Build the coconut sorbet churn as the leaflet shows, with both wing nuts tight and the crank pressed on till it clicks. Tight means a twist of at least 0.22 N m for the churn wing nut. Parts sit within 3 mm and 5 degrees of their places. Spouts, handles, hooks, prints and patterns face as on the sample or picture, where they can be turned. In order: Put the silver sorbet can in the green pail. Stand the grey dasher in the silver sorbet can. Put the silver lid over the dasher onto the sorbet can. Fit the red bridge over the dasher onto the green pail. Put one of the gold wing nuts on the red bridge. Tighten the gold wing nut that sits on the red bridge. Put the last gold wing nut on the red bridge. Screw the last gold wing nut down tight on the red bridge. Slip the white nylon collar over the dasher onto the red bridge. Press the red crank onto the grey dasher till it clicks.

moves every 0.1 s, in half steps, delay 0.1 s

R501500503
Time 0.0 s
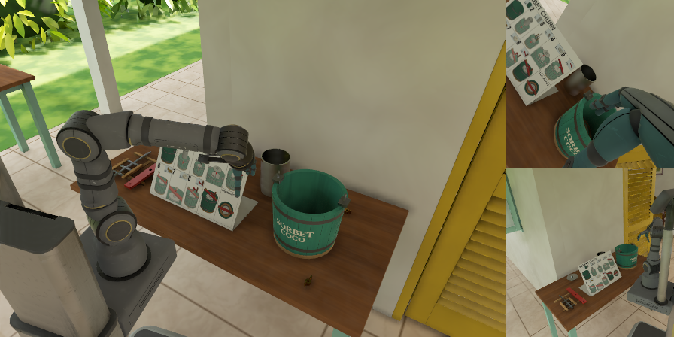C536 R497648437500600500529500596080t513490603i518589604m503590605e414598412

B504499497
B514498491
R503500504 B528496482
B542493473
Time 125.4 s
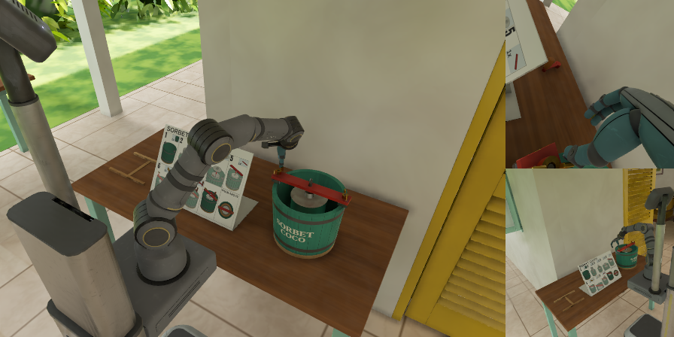C536 R528680510500600500500500600043t516513605i518569605m503569606e478612430

R494500447t496498499
R473500454t496496500
R456500472t498494500
R446500494t499493501
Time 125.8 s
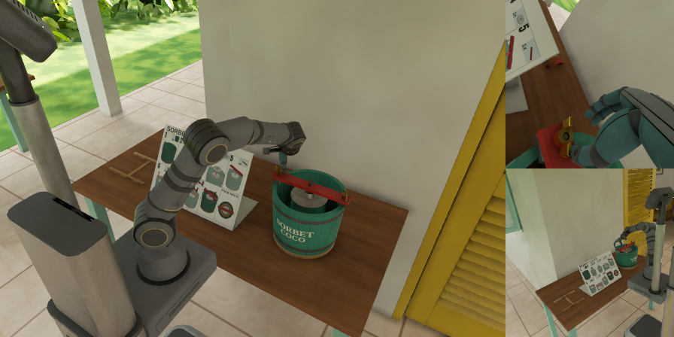C536 R527681502500600500500500600041t510515604i518569605m503569606e476610426

R450500516t501494500
R460500537t503495500
R480500550t505498500
R502500556t506500501
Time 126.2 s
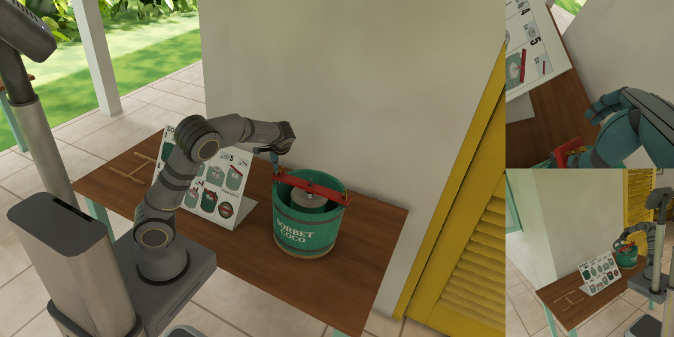C536 R520681504500600500500500600050t508506604i518569605m503569606e471607425

R525500547t505503501
R543500534t504506501
R553502510t501508500
R554500488t499508500
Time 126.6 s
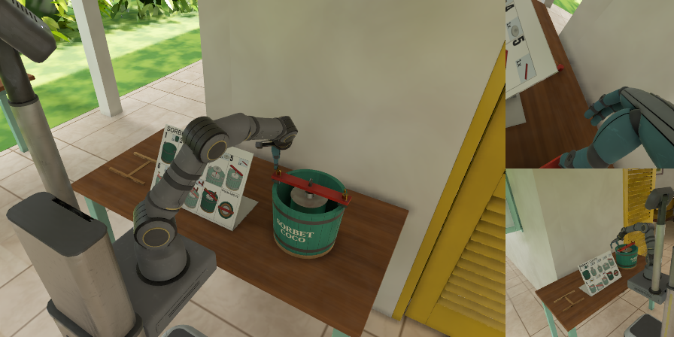C536 R523681511500600500500500600051t517505605i518569605m503569606e475610430

R543502466t496507500
R525500450t495504500
R502502445t494501500
R480502448t495498500
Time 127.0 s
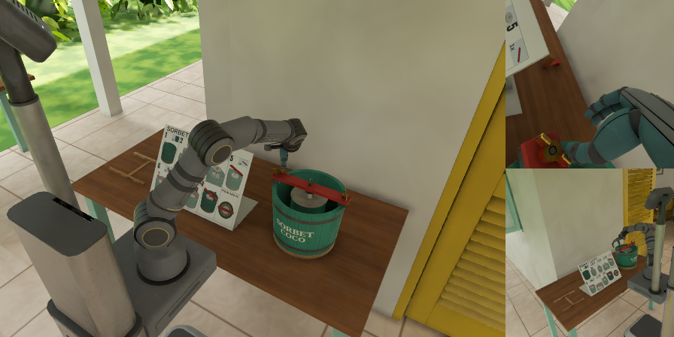C536 R529681506500600500500500600040t515516604i518569605m503569606e478612429

R460500465t496495500
R449500486t499493500
R447500510t501493500
R456500531t503494500
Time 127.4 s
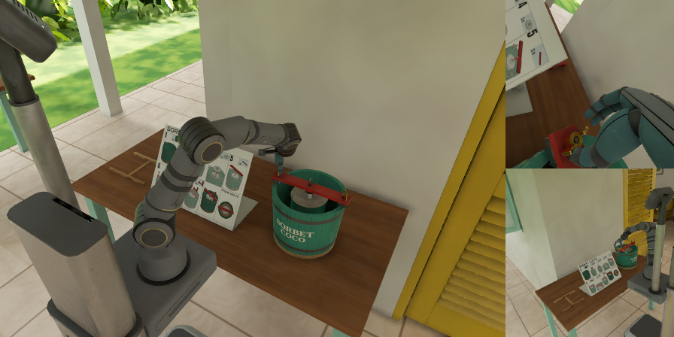C536 R523681501500600500500500600043t509513604i518569605m503569606e473608425

R473500547t504496500
R495500556t505499500
R520500552t505502500
R540500540t504505501
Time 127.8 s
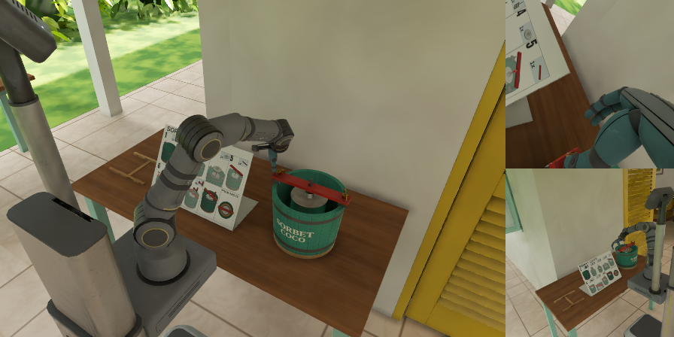C536 R519681508500600500500500600052t512504604i518569605m503569606e472608427

R552500517t502507501
R556500494t500507500
R546502470t497506500
R532502453t496504500
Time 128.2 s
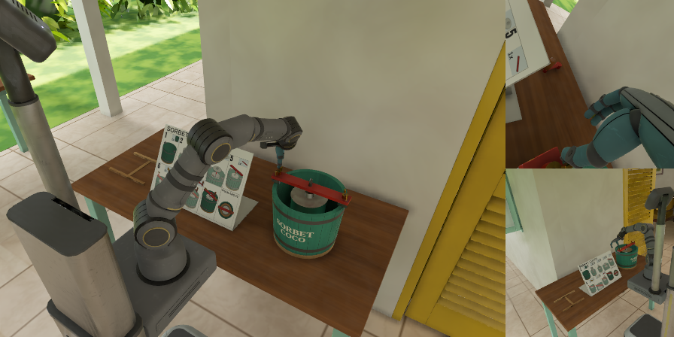C536 R527681510500600500500500600045t518510605i518569605m503569606e477612430

R509502446t495501500
R485500447t495499500
R464500460t496496500
R451500478t498494500
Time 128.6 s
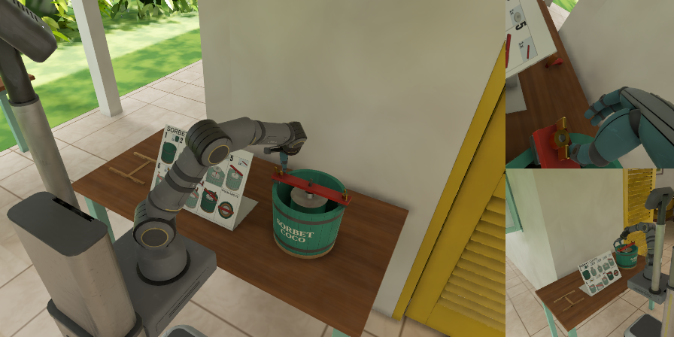C536 R528681503500600500500500600040t512516604i518569605m503569606e477611427

R446500503t500494500
R452500526t502494500
R467500544t503496500
R489500555t504498500
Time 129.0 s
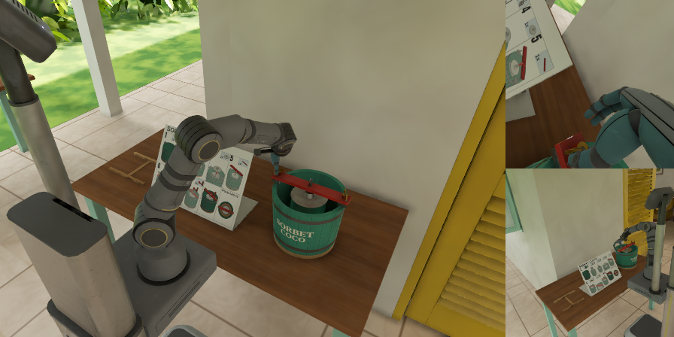C536 R520681503500600500500500600048t508508604i518569605m503569606e472607425

R513500552t505501500
R534500543t505504501
R549500522t503506501
R556500501t500508501
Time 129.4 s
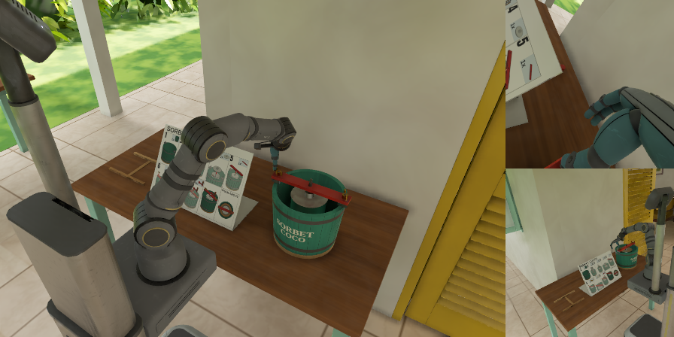C536 R522681510500600500500500600052t515504604i518569605m503569606e474610429

R549502476t498507500
R538502459t495505500
R515502447t494502499
R493502446
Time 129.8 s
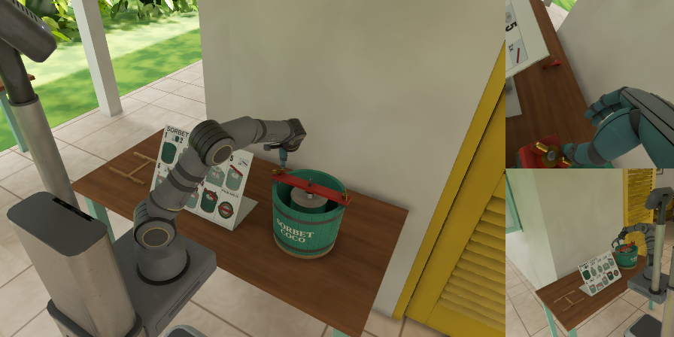C536 R529681507500600500500500600042t516514605i518569605m503569606e478612429

R470500454t496497500
R453500473t497494500
R447500497t499493500
R449500518t501493500
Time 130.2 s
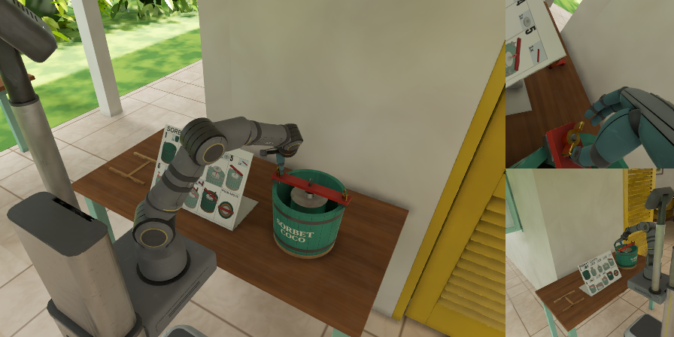C536 R525681501500600500500500600042t509514604i518569605m503569606e474609425

R474504511t503495500
R504508484t505498501
R521508468t506500501
Rt504502501
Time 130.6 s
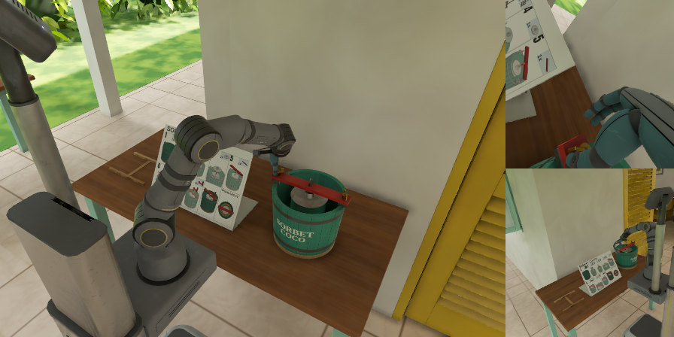C536 R521682501500600500500500600048t511507604i518569605m503569606e471607425

R511502488t501502500
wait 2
Rt499501500
R500500500500502500500t499504500i500496500m501496500
R500500500500508500500t500509500i500490500m501495500
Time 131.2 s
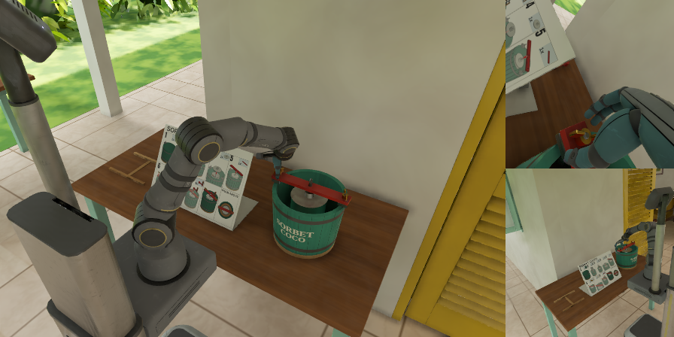C536 R523683499500600500500500600046t513509605i518569605m503569606e472607423

R501498498500516500500t500510500i500495500m500494500
R500498500500526500500t500504500i500495500m500494500
R500498500500536500500t500504500i500496500m500494500
R499500502500546500500t500506499i500495500m500497499
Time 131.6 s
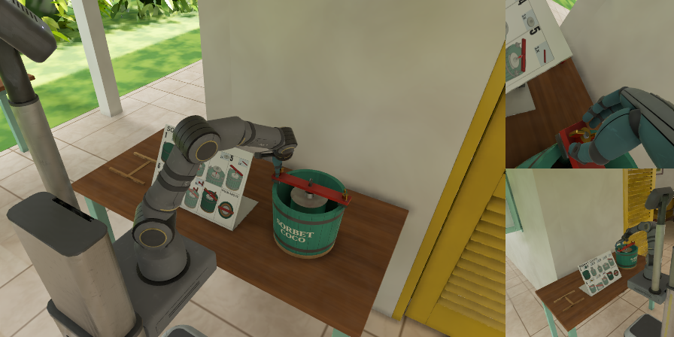C536 R523683498500600500507500600031t513518605i518562605m503562606e470606423

R502500501500556500500t500500499i501500500m500499500
R501500503500564500500t500505499i500497499m500497499
R501500503498570499500t501517495i500488497m500493498
R501500503498572499500t500498500i500501500m500499500
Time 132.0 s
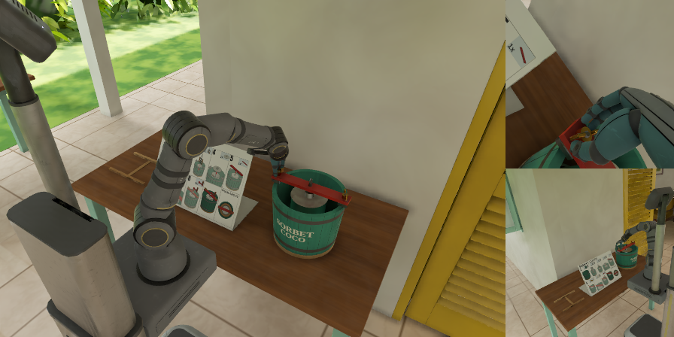C536 R523683498500600500535500594025t513521604i518558605m503559605e464604425

R503498504500572500500t501502500i500499500m500498499
R503498504501572498500t502505499i499498499m500498499
R503498504503574499500t501505499i500497499m500498499
R503498504501574498500t501500500i500500501m500499500
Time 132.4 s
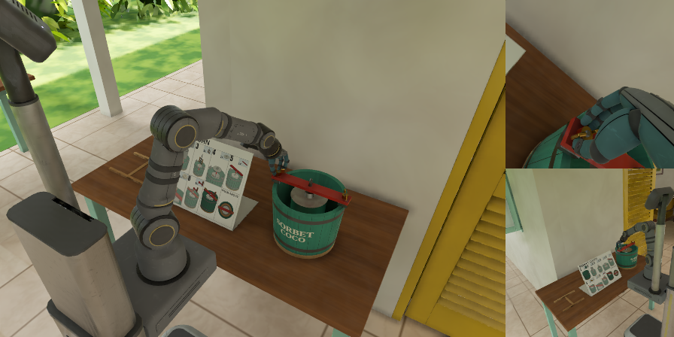C536 R523683499499600499569501572018t513525603i518554604m504557604e457602428

R504498505501576498500
R507498504501576498500t501498501i500501501
R507496504501576498500m500498500
R505498503501574498500
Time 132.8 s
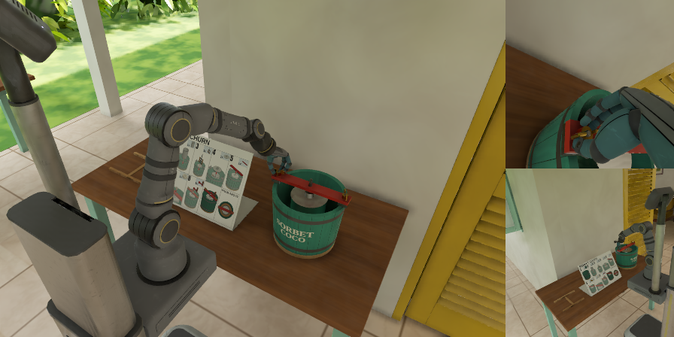C536 R523683499499600499592501539018t512524603i518554605m504557605e454602434

R505498503501574498500
R504500500500574500500i500501500
R504500500500572500500t502501500
R504500500500562500500
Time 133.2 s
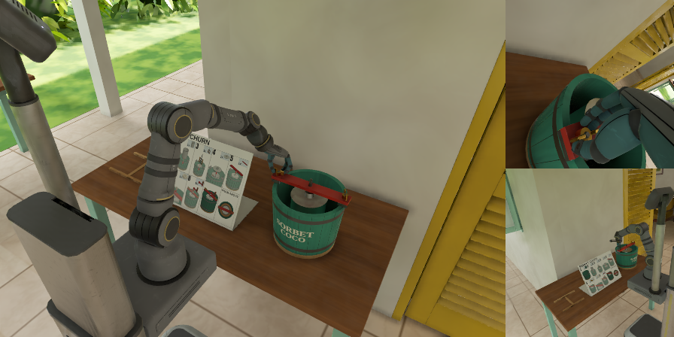C536 R524683500500600500600500498020t511522604i518554605m504557605e453605441

R504500500498550499500t503501500
R504500500498542499500
R504500497500538500500
R504500497500538500500t504501500i500502500m499501500
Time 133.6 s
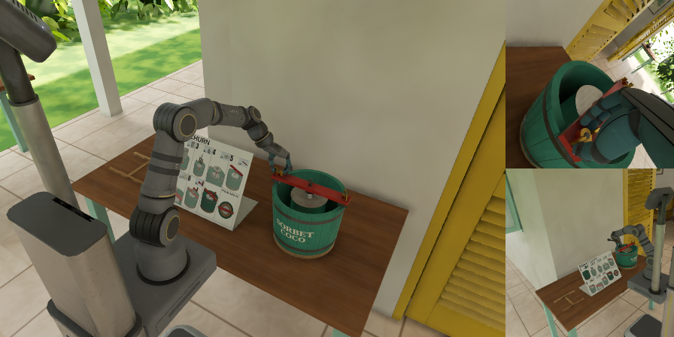C536 R525683500500600500595500468022t509521604i518555605m504557605e454609447

R504500497500534500500
R501500498500528500500
R501500498500520500500
R501500498500516500500
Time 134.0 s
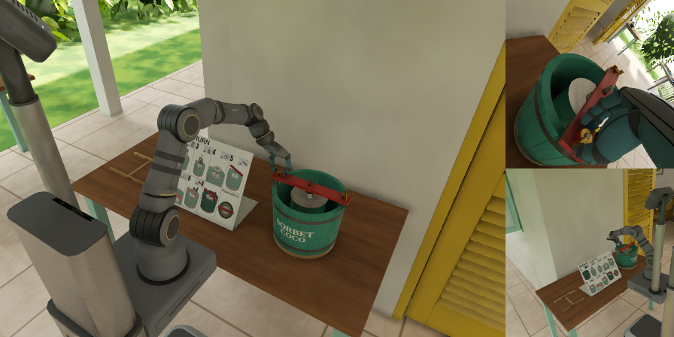C536 R525683500500600500587500450024t507520604i518557605m504558605e455611451

R502500496500514500500
R502500496500514500500
R502500496500512500500
R502500496500512500500
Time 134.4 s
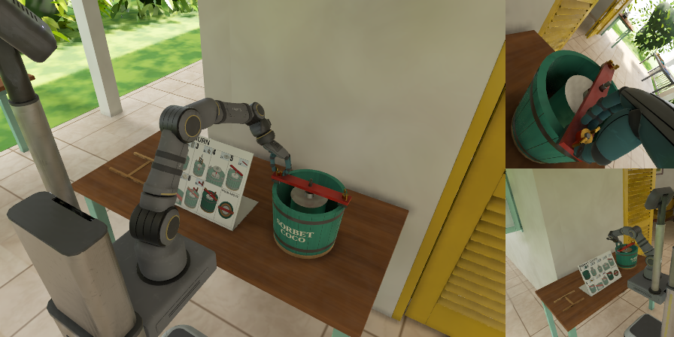C536 R525683500500600500583500444025t507520604i518557605m504558605e456613453

R502500496500514500500
R501500498499514502500
R501500498499514502500
R501500498500498500500
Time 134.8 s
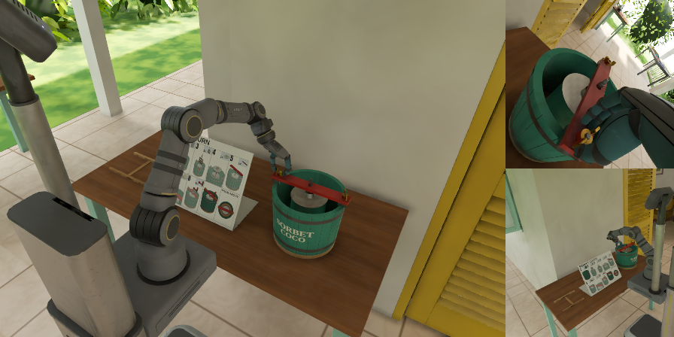C536 R525683500500600500579500438025t506520604i518557605m505558605e457614454

hold
hold
hold
hold
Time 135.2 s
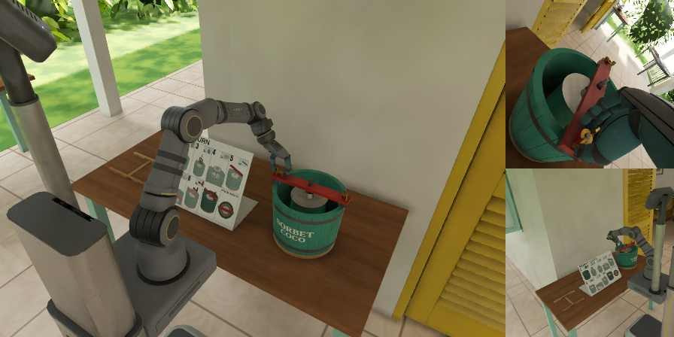C536 R525683500500600500580500439025t507520604i518557605m504558605e456614454

R501500498500510500500
R501500498500516500500
R501500498500524500500
R501498498500526500500
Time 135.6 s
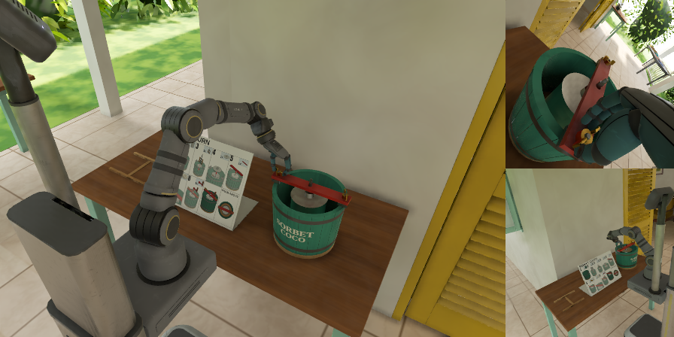C536 R525683500500600500578500437025t506520604i518557605m505558605e457614454

R502500496500526500500
R502500496500526500500
hold
R499500497500512500500
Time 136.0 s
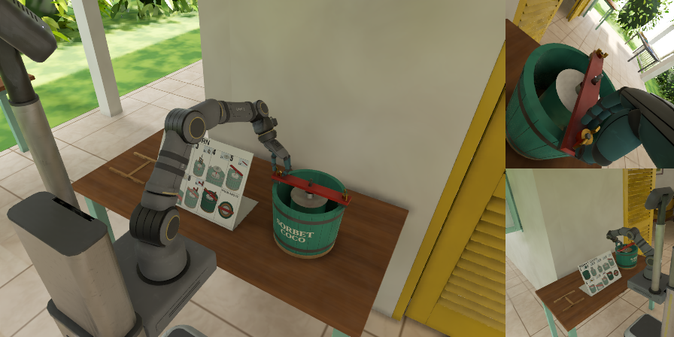C536 R525683500501600500569500428025t505520604i518557605m505559606e458617457

hold
hold
hold
R499498497499490502500t508500501i500502501m499500500
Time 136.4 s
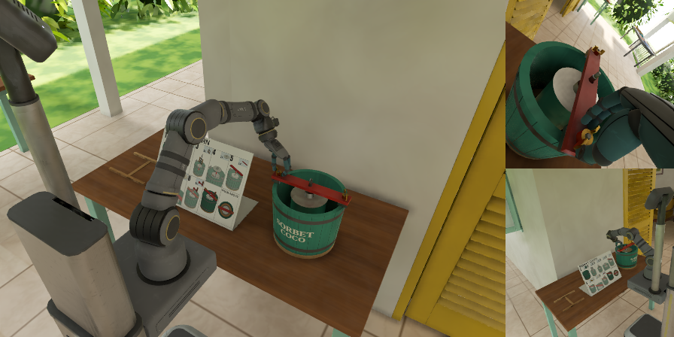C536 R525683500501600500566500425025t504520604i518557605m505559605e458618457

R498496499499476502500t508496501i500506501m499505500
R498496499500462500500t508491501i500511500m499510500
R497496501500456500500t507489501i500511500m499511500
R499492502500456500500t506490500m499509500
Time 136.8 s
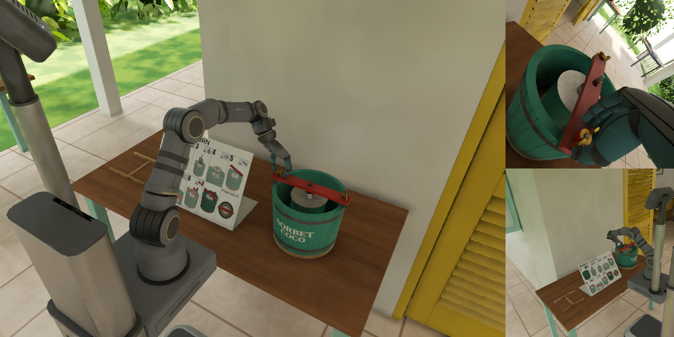C536 R525682499500600500576500435038t509514605i518565606m504565606e457615455

R499488502500462500500t503495500m499504500
R500474500500474500500t501498500m499501500
R500458500
R502440501t499501500
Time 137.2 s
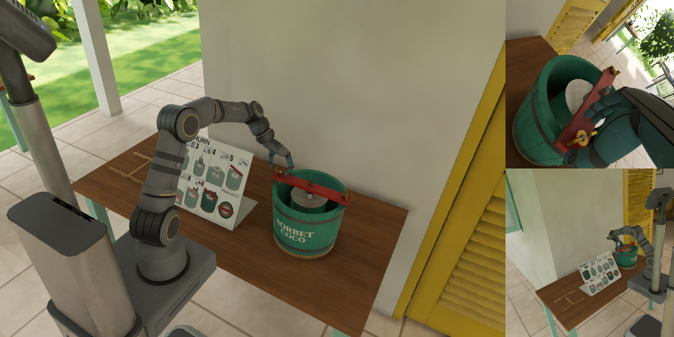C536 R525680500500600500587500451050t513508605i518570606m503571606e455611451

R502426501
R501430498
R501444498
R501466498
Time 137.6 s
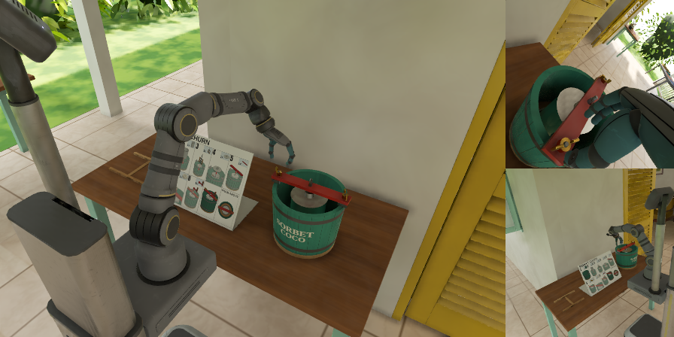C536 R525669500500600500588500452049t513508605i518570606m503571606e454609448

hold
hold
hold
hold
B501502500
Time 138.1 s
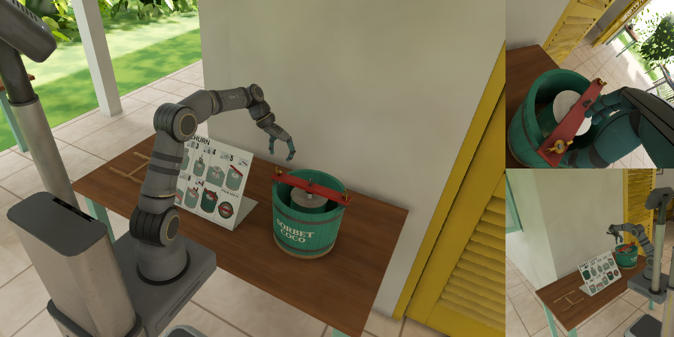C536 R525666500500600500588500452049t513508605i518570606m503571606e454609447

B505509500
B512519500
B518529500
B523538500
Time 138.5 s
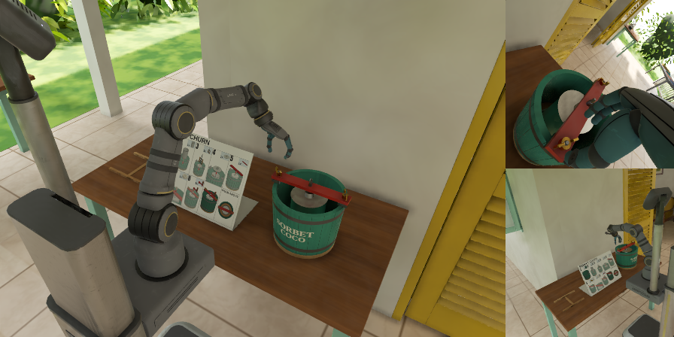C536 R522666504500600500588500452049t513508605i518570606m503571606e452609451

B528545500
B532551499
B534556499
B535559500
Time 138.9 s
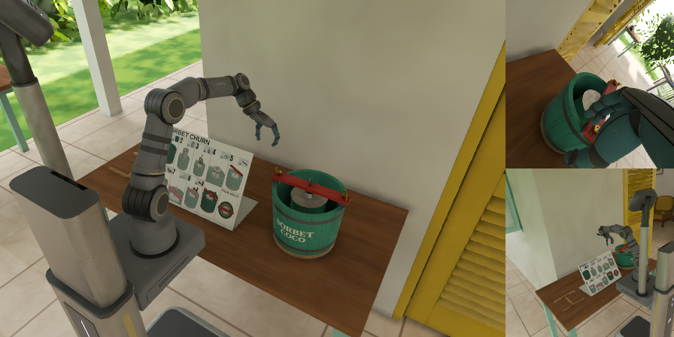C536 R512666525500600500588500452049t513508605i518570606m503571606e443609470

B536559500
B535557500
B533554499
B530549499
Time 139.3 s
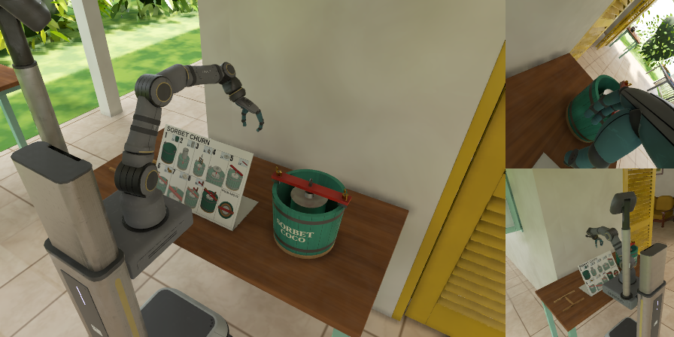C536 R499666550500600500588500452049t513508605i518570606m503571606e429609495

B526542500
B521534500
B516525500
B510516500
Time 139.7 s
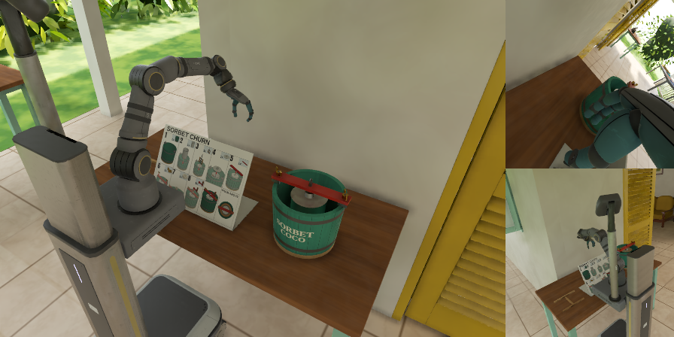C536 R490666568500600500588500452049t513508605i518570606m503571606e419609514

hold
hold
hold
hold
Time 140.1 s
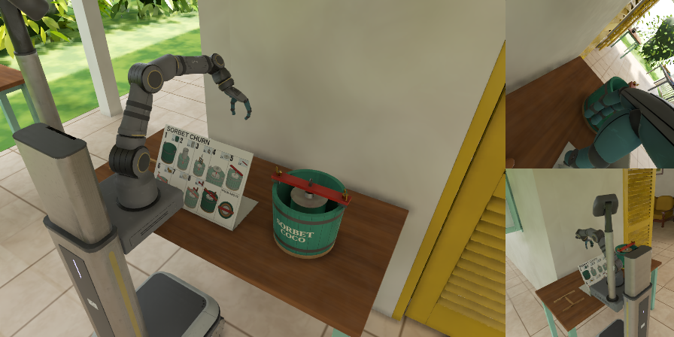C536 R488666570500600500588500452049t513508605i518570606m503571606e417609518

hold
hold
hold
R489520503500506500500
R476542507500512500500
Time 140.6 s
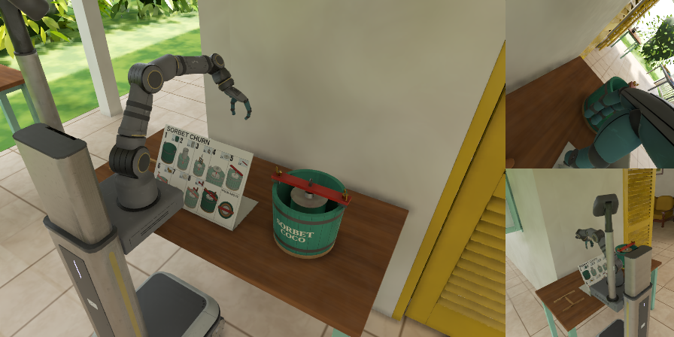C536 R488666570500600500588500452049t513508605i518570606m503571606e417609518

R456578515500524500500
R440604518500536500500
R428626520500548500500
R421636524500558500500
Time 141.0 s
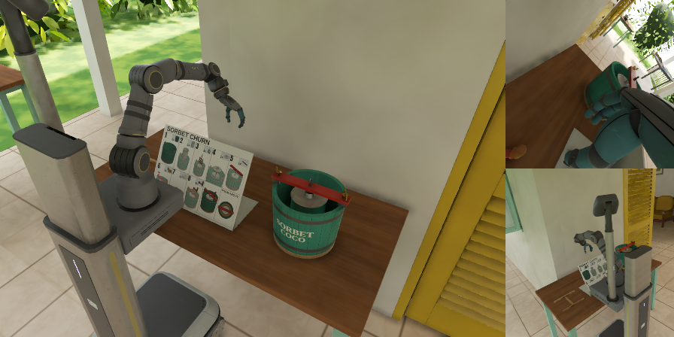C536 R481679572500600500580500440049t513508605i518570606m503571606e416611522

R419642524500562500500
R419644524500566500500
R420644523500564500500
R420644523501562503500
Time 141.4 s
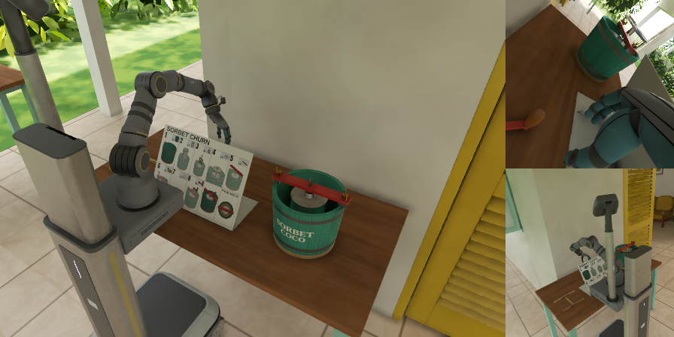C536 R468702576501600500554499416049t513508605i518570606m503570606e415621533

R428638520501554503500
R439630517502544501500
R458604511500530500500
R477578506
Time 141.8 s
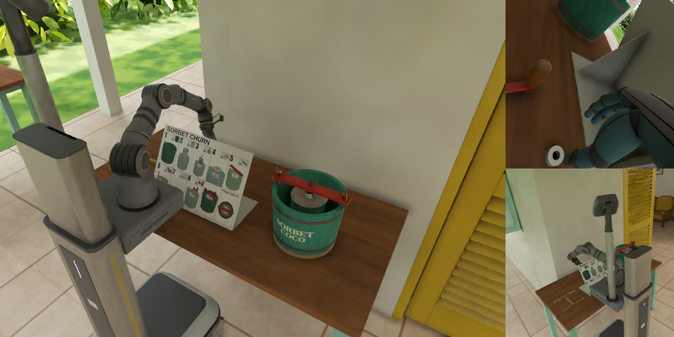C536 R456724580500600500527500404049t513508605i518570606m503570606e416636543

R490544502
R498520499502502501500
hold
hold
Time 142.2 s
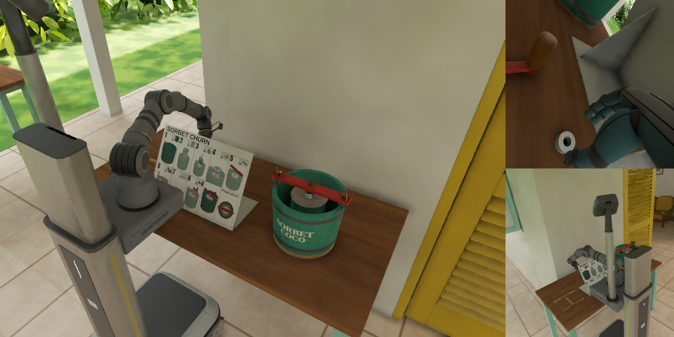C536 R454732580500600500523500403049t513508605i518570606m503570606e416643546

hold
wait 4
R501512498t500504500i500496500m500495500
R499526497
R499540497t500504500m500495500
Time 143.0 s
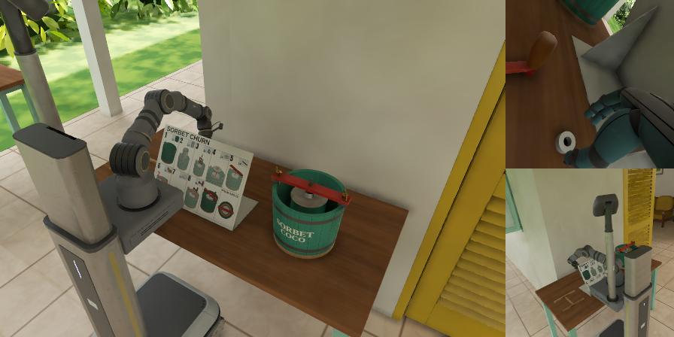C536 R454732580500600500523500403048t513509605i518569606m503570606e416643546

R500546500t500504500i500494500m500494500
R500544500t500504500m500494500
R500534500t500504500i500494500m500494500
R501520498t500505500i500493500m500494500
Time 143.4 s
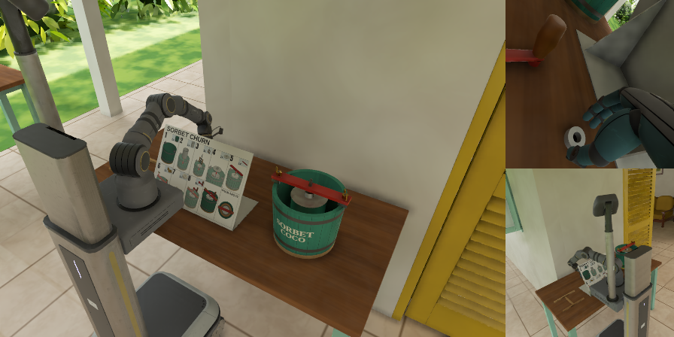C536 R454739580500600500523500403036t513514605i518563606m503562606e417648547

R501510498t500505500i500493500m500494500
Rt500505500i500493500m500494500
Rt500505500i500493500m500494500
Rt500501499i500492499m500494499
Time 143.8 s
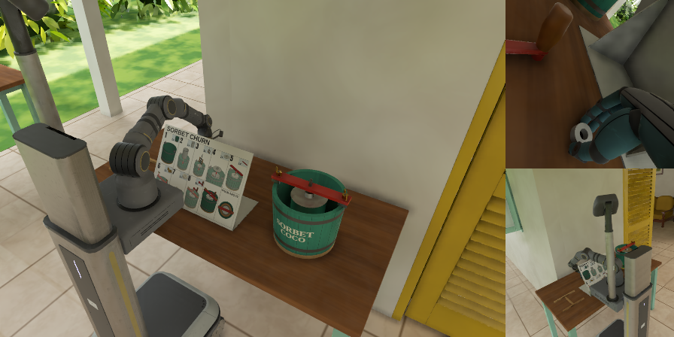C536 R454742580500600500523500403024t513519605i518556606m503555606e417650548

Rt500505499i500495499m500498499
Rt501511497i500494497m500498498
Rt501517496i499492497m501498499
Rt501517496i499491497m501497499
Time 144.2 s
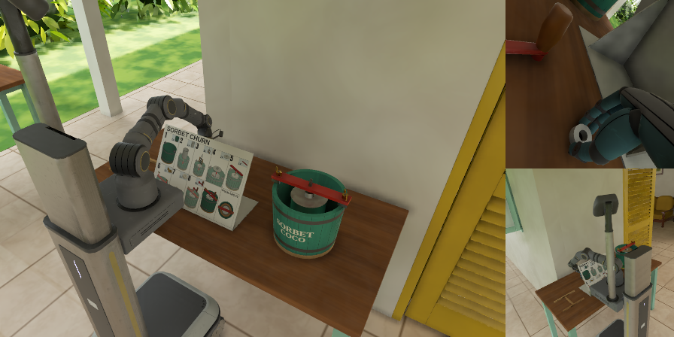C536 R454742580500600500523500403021t513519605i518553606m503553605e417650548

Ri499490497m500496498
Rm500495498
hold
R501486498
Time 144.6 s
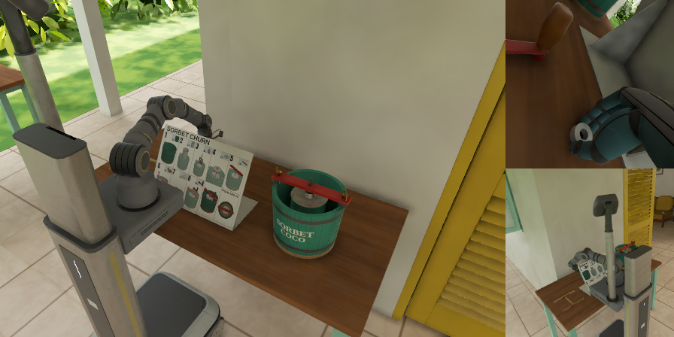C536 R454742580500600500523500403020t512521604i518553606m503553605e417650548

R501464498
R502426501500498500500
R502388501
R501358498500496500500
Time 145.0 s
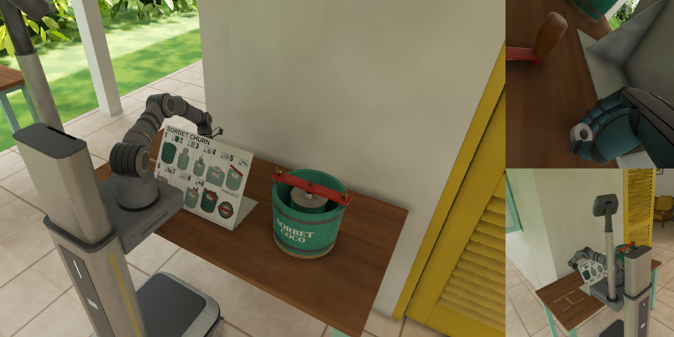C536 R454737580500600500523500403020t512521604i518553606m503553605e417646547

R502338496500494500500e490406460
R508332489500492500500e492406452
R519330481498492499500
R534336466497492501500
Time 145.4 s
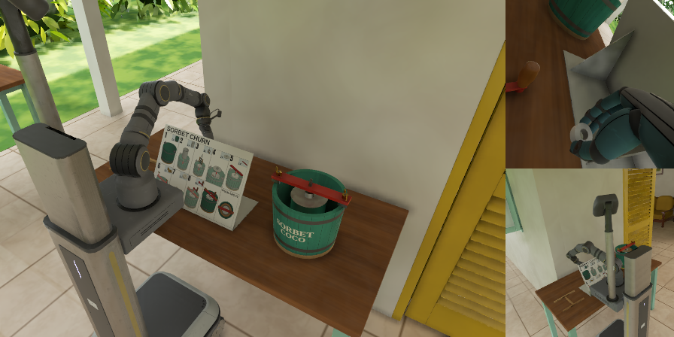C536 R454713580500600501526501403020t512521604i518553606m503553605e414631541

R551346448497492501500
R570364429499492502500
R587386410500492500500
R602412398500492500500
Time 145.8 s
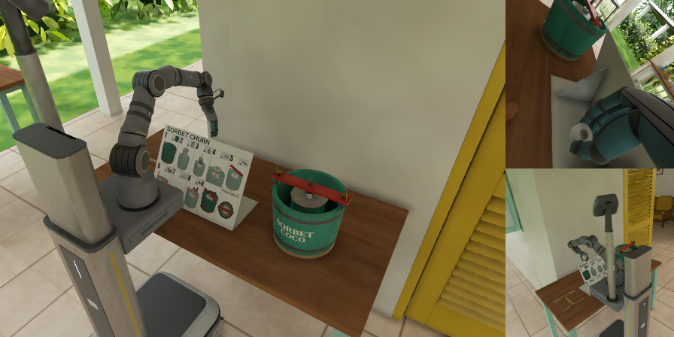C536 R461687573500600500530500405020t512521604i518553606m503553605e414618531

R611438390498492499500
R618458382498492499500t502515496
R620474378498490499500
R623482377500490500500
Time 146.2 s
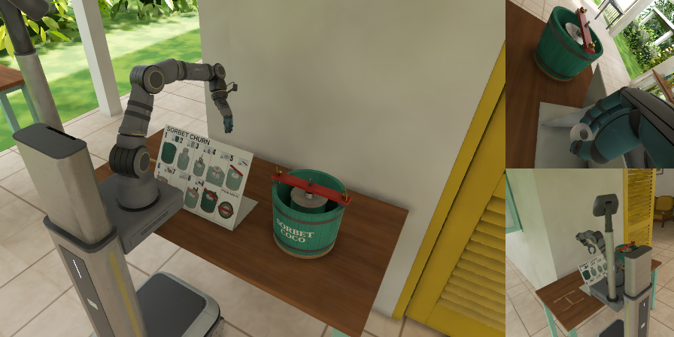C536 R478675556500600500535500406020t512521604i518553606m503553605e417611521

R623488377500490500500
R624488376500490500500
R624490376500490500500
R624488376499490497500
